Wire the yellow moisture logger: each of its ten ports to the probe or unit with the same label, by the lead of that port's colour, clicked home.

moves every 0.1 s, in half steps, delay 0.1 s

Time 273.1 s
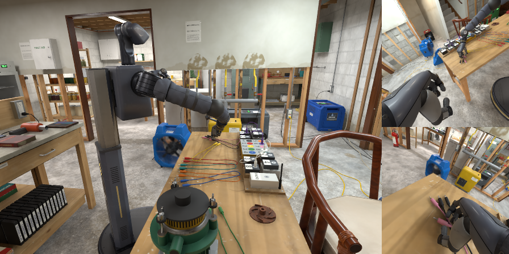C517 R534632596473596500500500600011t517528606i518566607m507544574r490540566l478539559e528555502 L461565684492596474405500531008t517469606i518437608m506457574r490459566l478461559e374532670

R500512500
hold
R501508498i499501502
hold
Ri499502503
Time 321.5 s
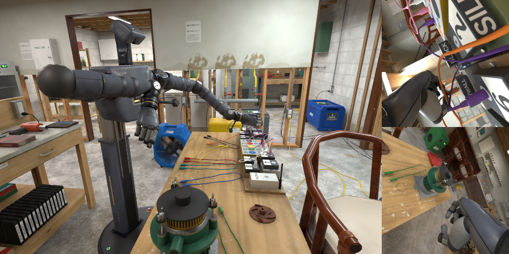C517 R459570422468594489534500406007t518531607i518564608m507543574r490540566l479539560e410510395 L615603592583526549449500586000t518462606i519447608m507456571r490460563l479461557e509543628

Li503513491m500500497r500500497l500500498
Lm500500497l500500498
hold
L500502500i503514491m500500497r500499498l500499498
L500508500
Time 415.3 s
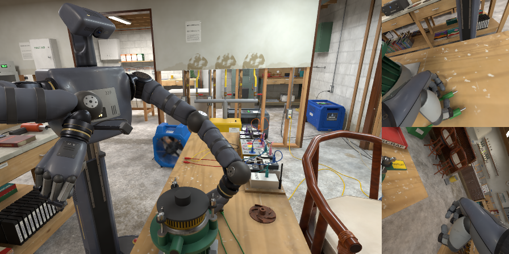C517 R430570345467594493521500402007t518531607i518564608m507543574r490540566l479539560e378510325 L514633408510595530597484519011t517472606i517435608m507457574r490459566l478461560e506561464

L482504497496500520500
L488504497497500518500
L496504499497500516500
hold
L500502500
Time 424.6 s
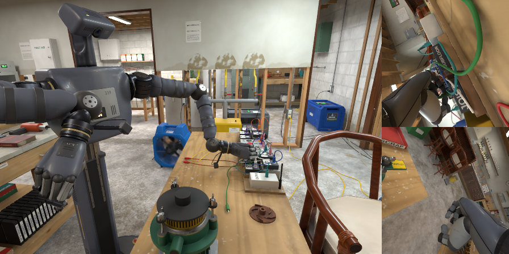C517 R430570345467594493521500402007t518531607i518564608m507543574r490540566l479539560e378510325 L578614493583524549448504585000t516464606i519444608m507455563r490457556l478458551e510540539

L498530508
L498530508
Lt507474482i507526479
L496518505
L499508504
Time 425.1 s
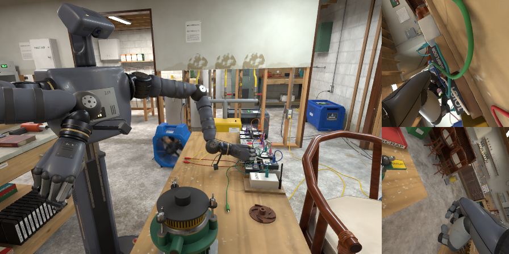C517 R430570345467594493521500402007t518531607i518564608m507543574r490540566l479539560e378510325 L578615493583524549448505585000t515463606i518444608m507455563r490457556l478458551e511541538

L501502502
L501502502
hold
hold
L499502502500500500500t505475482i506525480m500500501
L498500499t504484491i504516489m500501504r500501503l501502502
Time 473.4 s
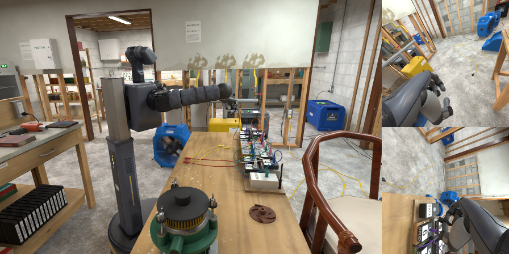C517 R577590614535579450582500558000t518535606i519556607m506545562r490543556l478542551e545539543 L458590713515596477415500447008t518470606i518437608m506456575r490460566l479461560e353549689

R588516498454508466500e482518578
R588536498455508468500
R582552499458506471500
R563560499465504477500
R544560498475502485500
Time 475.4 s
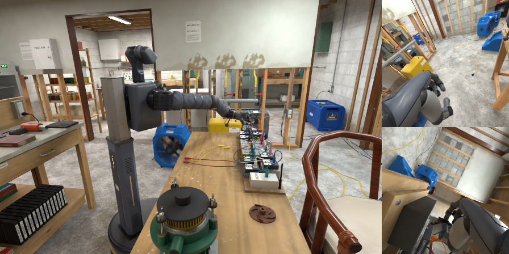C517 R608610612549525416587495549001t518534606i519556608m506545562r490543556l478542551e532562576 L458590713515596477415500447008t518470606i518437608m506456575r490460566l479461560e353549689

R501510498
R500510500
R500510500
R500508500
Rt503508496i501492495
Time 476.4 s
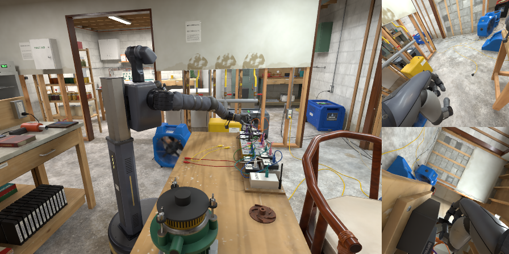C517 R608613612549525416587494549000t517535606i519555608m506545562r490543556l478542551e530565577 L458590713515596477415500447008t518470606i518437608m506456575r490460566l479461560e353549689

R497518497t505527482i505476482
R499522498r500500499l500500499
R498528499m500500499
R498534499i506475481
R498534499
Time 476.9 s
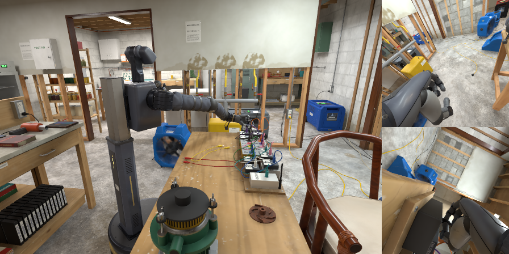C517 R607615612549525416587493549000t517536606i519556608m506545563r490543556l478542551e530567577 L457590713515596477415500447008t518470606i518437608m506456575r490460566l479461560e353549689

R498530499t505525482i506475480r500501500l501500500
hold
R499526498
R501512498
R501500498
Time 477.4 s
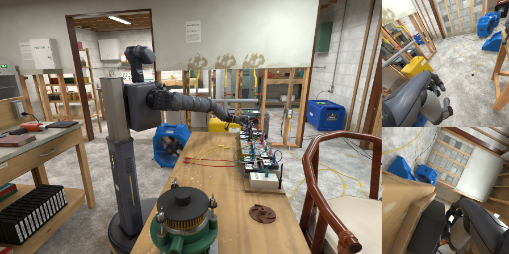C517 R607616612549525417587493549000t514537606i518557608m506545562r490543556l478542551e529568578 L457590713515596477415500447008t518470606i518437608m506456575r490460566l479461560e353549689

R501498498
hold
R501500498500500500500
Rt505523483i506476481
Rt504518488i504481487
Rt501507497i501493497
R500500500t500499500i500501500
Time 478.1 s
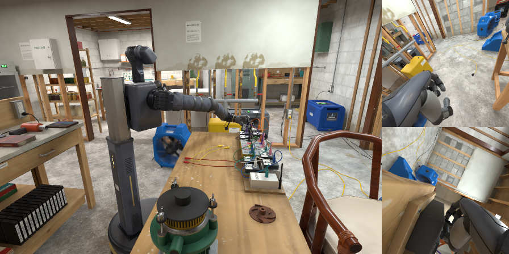C517 R607616612549526417587494549000t516536606i519556608m506545562r490543556l478542551e530567576 L458590713515596477415500447008t518470606i518437608m506456575r490460566l479461560e353549689

R497494503t500498500i500502500
R494484507t500497500i500503499
R489462516t500496500i500503499
R483440522504500501500t501496500i499505499m500499505r500498504l500499504
R474420518512496508500t501498500m500499506r500499503l500499503
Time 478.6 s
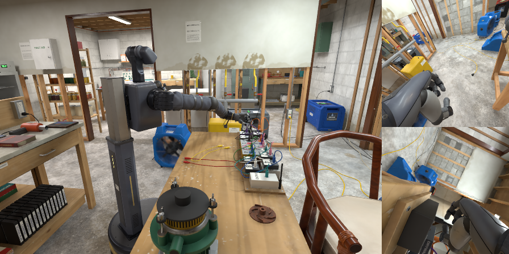C517 R606610614549526417587494549006t516532606i518560608m506545562r490543556l478542551e531564577 L458590713515596477415500447008t518470606i518437608m506456575r490460566l479461560e353549689

R465408505521494514500t502500500m500501507r500498507l501498506
R460402486533492522500t501500500m500500506r500499504l500499503
R456402473542488529500m500500505r500500504l500500503e545414388
R454400464544486534500i500499500m500499504r500500502l500500502
R454402464546486536500r500500502
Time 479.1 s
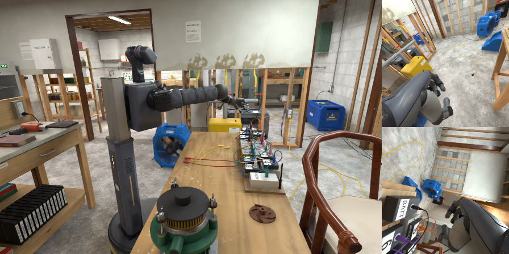C517 R595586613548557433583496556008t517531606i518564608m507544572r490541563l478540557e542543557 L458590713515596477415500447008t518470606i518437608m506456575r490460566l479461560e353549689

R457408463546486536500r500500502
R457418461543486537500r500500502l501500501
R460442459543486539500r500499501e497490395
R460466457543486539500r500499501e492502398
R463484456542486541500l500499501
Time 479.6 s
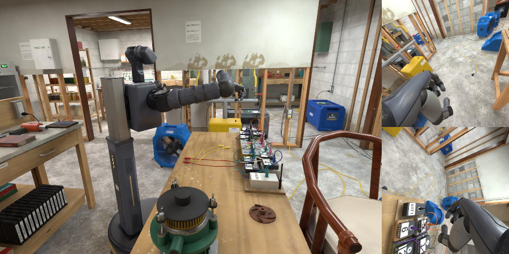C517 R582566604528591470575498566008t517531606i518563608m507543574r490541566l479540559e545534525 L458590713515596477415500447008t518470606i518437608m506456575r490460566l479461560e353549689

R465496456540484543500
R467502455539484545500
R467500455537484544500
R472500461533486539500
R480500469527490531500
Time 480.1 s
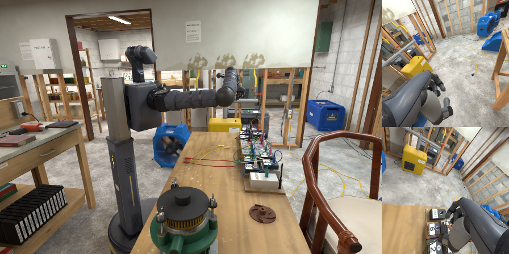C517 R571565593492599507565500576008t517531606i518563608m507543574r490540566l478539560e540541500 L458590713515596477415500447008t518470606i518437608m506456575r490460566l479461560e353549689

R489502480517494520500
R495502490507496510500
R497502497503498505500
hold
hold
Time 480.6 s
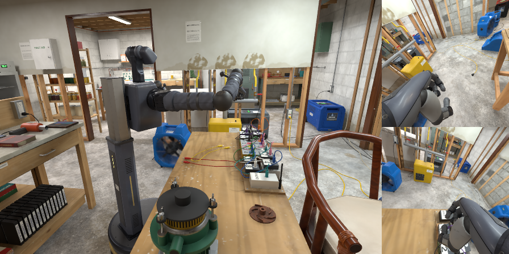C517 R568565590479596517561500579008t517531606i518563608m507543574r490540566l478539560e536544491 L458590713515596477415500447008t518470606i518437608m506456575r490460566l479461560e353549689

hold
B500500498
B500500491
B500500480
B500500468
R503500497 L503498497 B500500459
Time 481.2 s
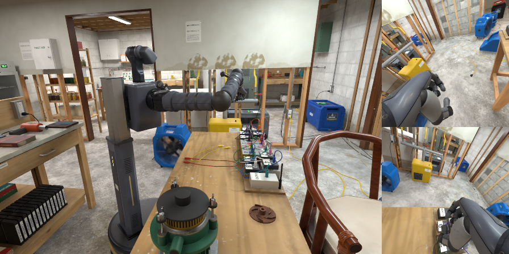C517 R569565584479596518564500576008t517531606i518563608m507543574r490540566l478539560e534544488 L464590711514596476413500450008t518470606i518437608m506456575r490460566l479461560e356549691

R502500494 B500500451
R501500496500502500500 L502500499 B500500444
B500500437
B500500431
B500500427
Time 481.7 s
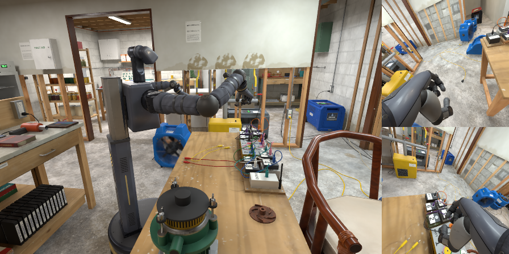C517 R571565550484596522580500560008t517531606i518563608m507543574r490540566l478539560e517544465 L495590697508596474405500470008t518470606i518437608m506456575r490460566l479461560e384549700

R499500498 L501500498 B500500424
B500500423
B500500422
B500500423
L500498500 B500500426
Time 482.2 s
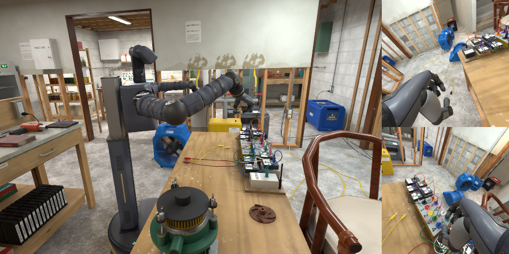C517 R560565504491596526594500534008t517531606i518563608m507543574r490540566l478539560e485544439 L531590666500596472400500499008t518470606i518437608m506456575r490460566l479461560e425549702

B500500431
B500500436
B500500442
B500500449
R501498502 L498500501 B500500458
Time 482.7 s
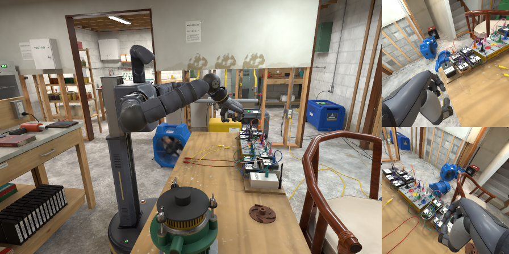C517 R541565469497596527600500510008t517531606i518563608m507543574r490540566l478539560e451544425 L554590633493596473403500524008t518470606i518437608m506456575r490460566l479461560e461549694

B500500468
L499500504 B500500478
R501500502 B500500488
R501500504 L499500504
R501500502
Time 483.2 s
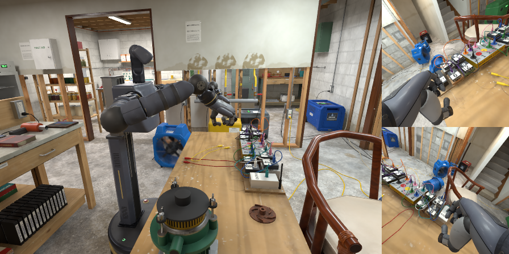C517 R532565457500596527600500501008t517531606i518563608m507543574r490540566l478539560e435544421 L560590620491596474406500533008t518470606i518437608m506456575r490460566l479461560e476549688

hold
L500500500
hold
hold
L495500494500502500500t500502500i500498500
L486500483500508500500
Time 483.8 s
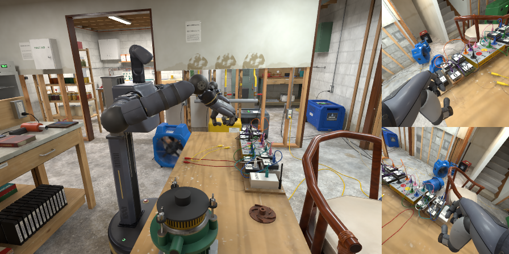C517 R533565458500596527600500501008t517531606i518563608m507543574r490540566l478539560e436544421 L559590621491596474406500533008t518470606i518437608m506456575r490460566l479461560e475549688

L470500458500518500500
L454498435500528500500
L441498416500536500500
L432500405500540500500
L428500402500542500500
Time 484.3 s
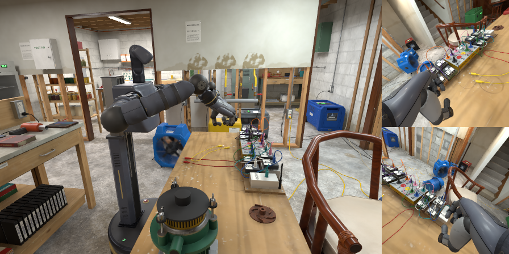C517 R533565458500596527600500501008t517531606i518563608m507543574r490540566l478539560e436544421 L547590604485596477416500555011t518471606i518435608m506456575r490460566l479461560e478550687

L428500402499544502500e543498475
L428500402499544502500e549496468
L429500400498542499500e556498458
L429500400498542499500
L429504400500542500500
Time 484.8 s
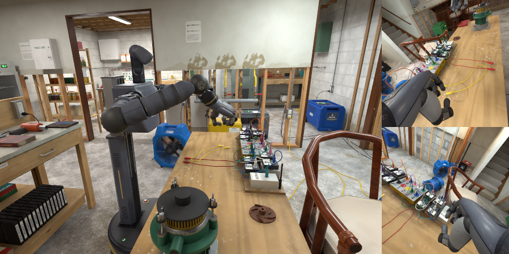C517 R533565458500596527600500501008t517531606i518563608m507543574r490540566l478539560e436544421 L527590577477596485445500584011t518471606i518435608m506456575r490460566l479461560e490550679

L428522402499542502500
L428542402499542502500
L429562400500542500500e563534410
L429578400498542499500e557538402
L428588402498542499500
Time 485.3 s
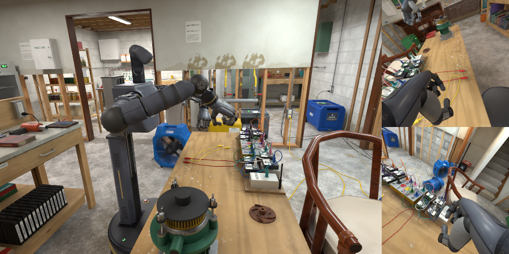C517 R533565458500596527600500501008t517531606i518563608m507543574r490540566l478539560e436544421 L507601550473596496484499599011t518471606i518435608m506456575r490460566l479461560e509555658

L431588407500540500500
L442580421500534500500
L457566440498524499500
L475544466498514499500
L489522488
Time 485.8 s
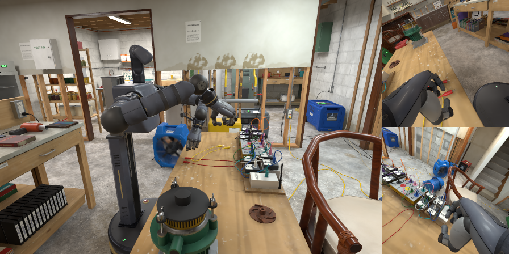C517 R533565457500596527600500501008t517531606i518563608m507543574r490540566l478539560e436544421 L491622528473596505515499599011t518471606i518435608m506456575r490460566l479461560e518569630

L498508499
hold
L502500501500500500500
L500500500
hold
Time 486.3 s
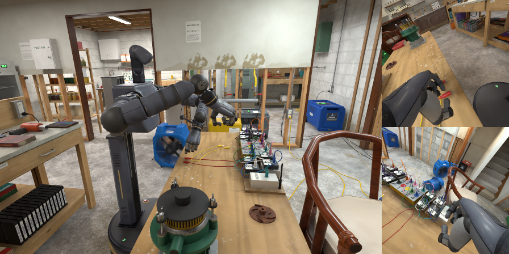C517 R533565458500596527600500501008t517531606i518563608m507543574r490540566l478539560e436544421 L491624528473596505517500599011t518471606i518435608m506456575r490460566l479461560e518571628

hold
L501506496
L502512492
L504518485
L506520481
L505522483
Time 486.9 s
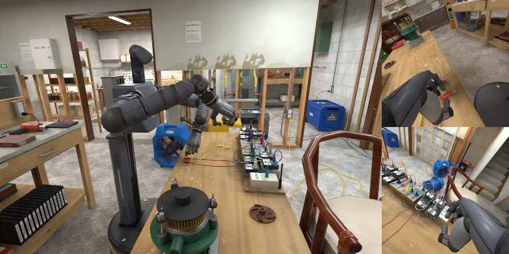C517 R533565458500596527600500501008t517531606i518563608m507543574r490540566l478539560e436544421 L492628525473596505517500599011t518471606i518435608m506456575r490460566l479461560e517573625

L501524488
L501522496e498508493
L500520500e498504499
L500518500e498506501
L500514500
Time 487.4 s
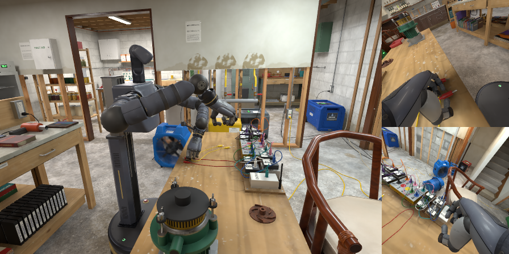C517 R533565458500596527600500501008t517531606i518563608m507543574r490540566l478539560e436544421 L492633523473596505517500599011t518471606i518435608m506456575r490460566l479461560e517575623

hold
Lt499500500
hold
Li499499500
Lt499496500i500504500
hold
Lt500496500
Lt500497500i500505500
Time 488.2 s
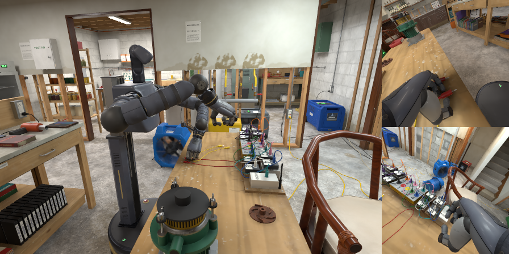C517 R533565458500596527600500501008t517531606i518563608m507543574r490540566l478539560e436544421 L492634523473596505517500599007t517469606i518437607m506456575r490460566l479461560e517576623

hold
Li501504501
Lt500498501i501504501
Lt500500499i500502499m500500499
Lt501494497i501507496m500500497r500499498l500499498
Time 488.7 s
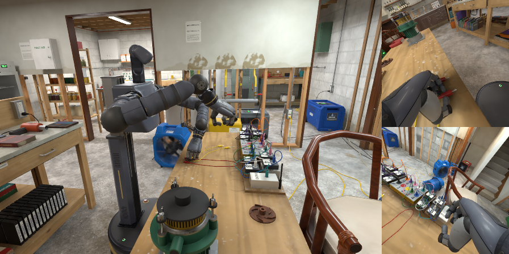C517 R533565458500596527600500501008t517531606i518563608m507543574r490540566l478539560e436544421 L492634523473596505517500599002t518466606i519442608m506456575r490460566l479461560e517576623

Lt501488493i502511492r500500497l501500497
Lt502486493i503512493m500500497l501500497
Lt501490496i502509496m500500497r500500497l501500498
Lt501495498i501505498m500500497r500500497l500500498
Lt500494498i501506498m500500497l500500498
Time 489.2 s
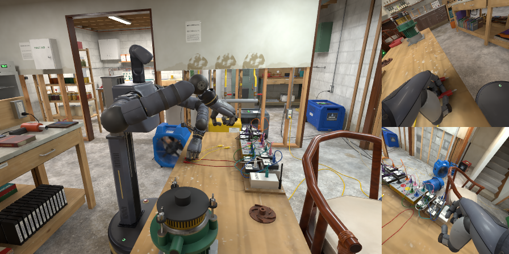C517 R533565458500596527600500501008t517531606i518563608m507543574r490540566l478539560e436544421 L492634523473596505517500599000t518465605i519444607m506456570r490460562l479461556e517576623

Lt501492496i501508496m500500497r500500497l500500498
Lt501490495i502510495m500500497l500499498
L500494500t501488494i502511494m500500497r500499497l500499498
L500478500t502487493i502512493m500500497l500499498
L502444501498498499500t502491496i501509496m500500497r500499498l500499498
